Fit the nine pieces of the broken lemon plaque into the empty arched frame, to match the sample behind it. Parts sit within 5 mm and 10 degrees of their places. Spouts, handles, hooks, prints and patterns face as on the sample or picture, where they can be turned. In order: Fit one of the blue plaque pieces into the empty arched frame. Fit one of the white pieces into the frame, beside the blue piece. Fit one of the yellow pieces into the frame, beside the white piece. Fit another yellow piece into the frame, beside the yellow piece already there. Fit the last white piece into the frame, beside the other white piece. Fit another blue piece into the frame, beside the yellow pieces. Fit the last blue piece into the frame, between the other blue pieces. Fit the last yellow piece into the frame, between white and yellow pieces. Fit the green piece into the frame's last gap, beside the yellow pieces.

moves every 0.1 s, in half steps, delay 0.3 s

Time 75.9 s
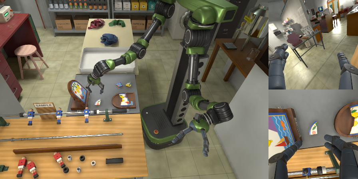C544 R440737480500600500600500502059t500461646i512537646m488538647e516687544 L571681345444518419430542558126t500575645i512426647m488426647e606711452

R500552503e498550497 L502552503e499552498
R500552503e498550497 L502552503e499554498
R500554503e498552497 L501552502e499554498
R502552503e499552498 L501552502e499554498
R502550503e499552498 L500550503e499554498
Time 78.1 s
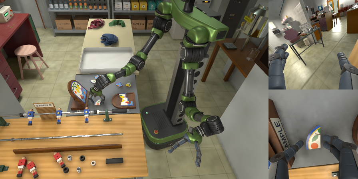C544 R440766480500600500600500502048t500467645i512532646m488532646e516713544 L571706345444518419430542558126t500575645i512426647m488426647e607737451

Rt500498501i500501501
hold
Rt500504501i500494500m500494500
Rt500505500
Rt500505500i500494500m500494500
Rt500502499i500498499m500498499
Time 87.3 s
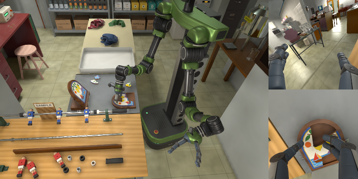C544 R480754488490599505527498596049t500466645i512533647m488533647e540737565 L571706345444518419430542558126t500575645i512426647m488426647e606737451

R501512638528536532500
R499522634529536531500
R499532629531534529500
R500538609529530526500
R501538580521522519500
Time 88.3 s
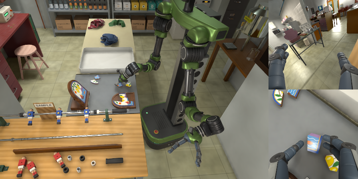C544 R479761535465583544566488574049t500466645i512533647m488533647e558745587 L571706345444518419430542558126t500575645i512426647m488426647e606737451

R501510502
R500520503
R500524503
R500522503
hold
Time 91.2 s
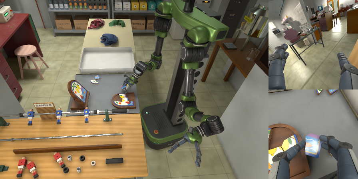C544 R494755513444582512503487599037t500472645i512524646m488528646e563746592 L571706345444518419430542558126t500575645i512426647m488426647e606737451

R525518470499460498500
R514514485499478498500
R506508495t500502499i500501500
hold
hold
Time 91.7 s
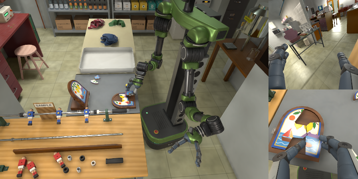C544 R502758501444582487461488591036t500472645i512523646m488528646e564746594 L571706345444518419430542558126t500575645i512426647m488426647e606737451

Rt500503500
hold
R501500502
R501504502
R501508502500498500500
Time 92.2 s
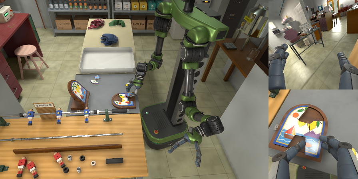C544 R503758501445582485458488590037t500472645i512524646m488528646e564746594 L571706345444518419430542558126t500575645i512426647m488426647e606737451

R501512502
R501512502
R501510502
hold
R500502503
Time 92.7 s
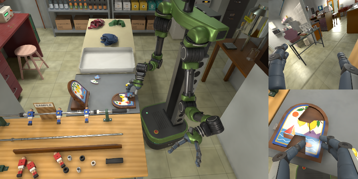C544 R503760501445582485457488590037t500472645i512524646m488528646e564746595 L571706345444518419430542558126t500575645i512426647m488426647e606737451

hold
hold
hold
Rt500502500m500497500
Rt500501500m500499500
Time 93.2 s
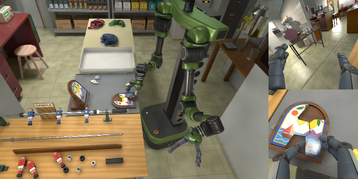C544 R502761501445582485457488590037t500471645i512524646m488528647e565746595 L571706345444518419430542558126t500575645i512426647m488426647e606737451

Rt500499500i500501500m500501500
Rt500498500i500503500m500502500
Rt500496500i500504500m500503500
Ri500506500
Ri500505500
hold
Rm500501500
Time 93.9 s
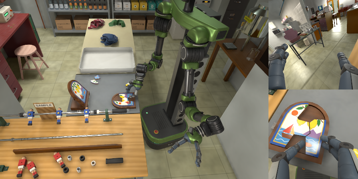C544 R502761501445582485457488590044t500468646i512528646m488531647e564746595 L571706345444518419430542558126t500575645i512426647m488426647e606737451

R501494502
R501490502
R501484502i500501501
R501482502
R501484502
hold
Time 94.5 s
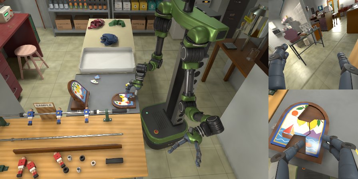C544 R502760501445582485457488590047t500467646i512531646m488532647e564746594 L571706345444518419430542558126t500575645i512426647m488426647e606737451

hold
hold
hold
R501496504 L501496502
R501490504e499492498 L501488502e499490498
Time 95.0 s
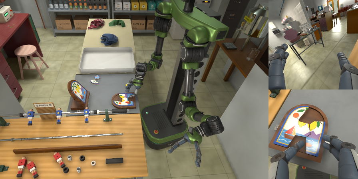C544 R502758501445582485457488590048t500467646i512532647m488532647e564746594 L571706345444518419430542558126t500575645i512426647m488426647e606737451

R501478504e499478498 L501476502e499478498
R501464502e499464498 L501460504e500464500
R501450502e498454497 L501448504e499452498
R501438502e495448494 L501436504e501446494
R501436502e495446494 L501436502e501444494
R501438502e496446495 L501436502e501444494
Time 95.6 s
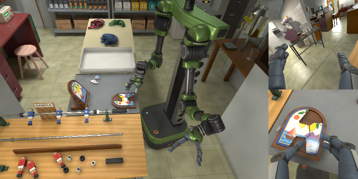C544 R502753501445582485457488590048t500467646i512532647m488532647e564742594 L571701345444518419430542558126t500575645i512426647m488426647e606732451

R502444503e499446498 L501444502e500446500
R502446503e499446498 L502444503e500446500
R502446503e499446498 L502444503e500446500
R501448502e499446498 L502446503e500446500
R501446502e499446498 L502444503e500446500
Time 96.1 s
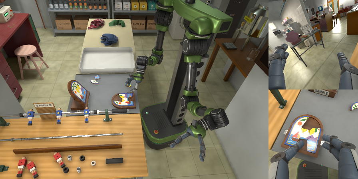C544 R502741501445582485457488590048t500467646i512532647m488532647e563730593 L571689345444518419430542558126t500575645i512426647m488426647e606721450

R500444503e498446497 L501444502e500446500
R500446503e499446498 L500444503e500446500
R501446504e499446498 L500444503e500446500
R502446503e499446498 L501444504e500446500
R502446503e499446498 L502446503e500446500
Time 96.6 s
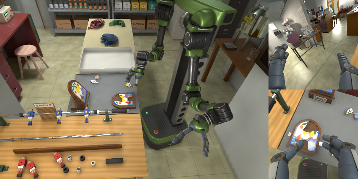C544 R502730501445582485457488590048t500467646i512532647m488532647e563719593 L571677345444518419430542558126t500575645i512426647m488426647e607709450

R502444503e498446497 L502444503e500446500
R501446502e498446497 L502446503e500446500
R501446502e498446497 L502444503e500446500
R501448502e499446498 L502446503e500446500
R502450503e500446500 L502448503e500446503
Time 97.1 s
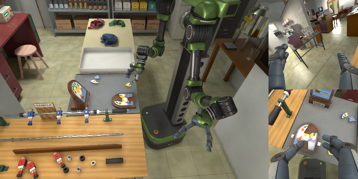C544 R502719501445582485457488590048t500467646i512532647m488532647e563708593 L571667345444518419430542558126t500575645i512426647m488426647e606698450

R502456503e502446503 L502456503e499448506
R501468504e502458503 L501466504e499460506
Re500474500
hold
R501496502 L501496502
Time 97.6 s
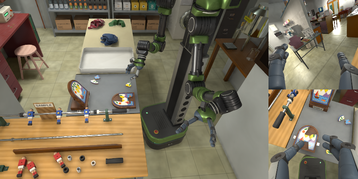C544 R503709501445582485457488590048t500467646i512532647m488532647e564697594 L571657345444518419430542558126t500575645i512426647m488426647e606688451

L501496502
hold
hold
hold
Rt500497500i500502500m500502500
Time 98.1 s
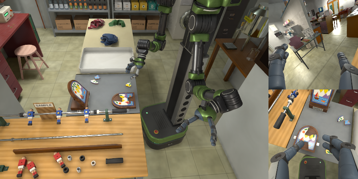C544 R502708501445582485457488590048t500467646i512532647m488532647e564696594 L571656345444518419430542558126t500575645i512426647m488426647e606687451

Rt500487503i500512502m500512503
Rt500474503i500526503m500527503
Rt500467501i500535500m500531501
Rt500471497m500529497
Ri500517496
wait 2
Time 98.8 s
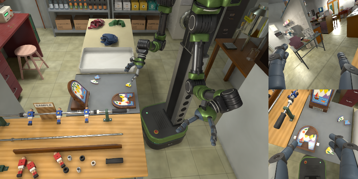C544 R502708501445582485457488590107t500437649i512562650m488561650e564696594 L571656345444518419430542558126t500575645i512426647m488426647e606687451

hold
R491500511496504495500t500508500i500492500m500492500
R476502522489510488500t500512500i500488500m500489500
R452510542479520478500t500511500i500488500m500489500
R427518560468530473500t500510499i500489499m500490499
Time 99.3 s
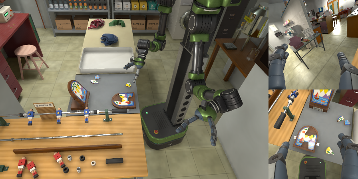C544 R502708501446583485458489590126t500427646i512571647m488571647e564696594 L571656345444518419430542558126t500575645i512426647m488426647e606687451

R412528573460536472500t500511500i500489500m500490500
R405538581458540476500t500511500i500488500m500489500
R404544582458542483500t500512500i500487498m500489500
R405550581460542489500t500511497i500488494m500489497
R407554580465544493500t500511492i500487488m500489492
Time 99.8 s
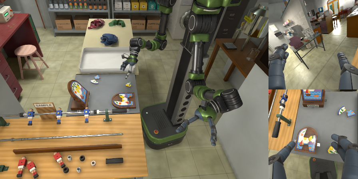C544 R488713512457587476476515596089t500446646i512552647m488553647e567696598 L571656345444518419430542558126t500575645i512426647m488426647e606687451

R407560580469546495500t500513485i500488487m500487486
R407564580478548496500t500512487i500489490m500489487
R407568577482548496500t500510492i500497496m500490492
R409570576490548493500t500503497i500498499m500497497
R411572572495548489500t500503499i500498500m500497499
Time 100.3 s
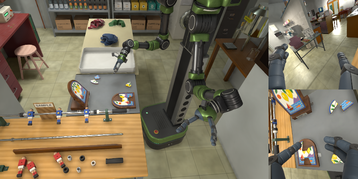C544 R468724527454583469508539592048t500466633i512530632m488532634e572696600 L571656345444518419430542558126t500575645i512426647m488426647e606687451

R413572571500550483500t500503499i500498499m500498499
R415574567504550475500t500504499i500497499m500497499
R415574564507550468500t500501500i500499500m500499500
R419574561507548463500
R422576559507548455500
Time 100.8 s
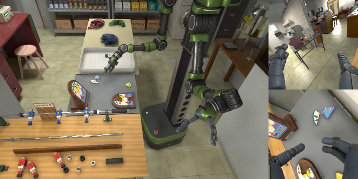C544 R449740542454587481543540581037t500473629i512527630m488527630e564697596 L571656345444518419430542558126t500575645i512426647m488426647e606687451

R423576558508546450500
R430576553507544448500
R438572547505540449500
R457560536503530460500
R472542526503518473500
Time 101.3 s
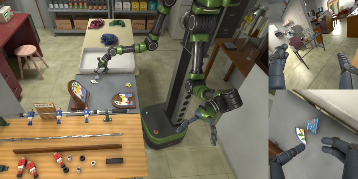C544 R433756554481598497576517563037t500473629i512527631m488527631e540693589 L571656345444518419430542558126t500575645i512426647m488426647e606687451

R488524514
hold
hold
R501500502500500500500
hold
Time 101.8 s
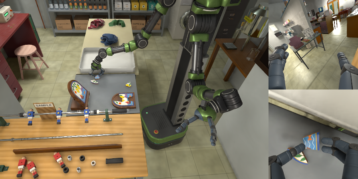C544 R427765559500600501586500552037t500473629i512527631m488527631e524686587 L571656345444518419430542558126t500575645i512426647m488426647e607687451

hold
hold
R500500500
R499502498
R499506498
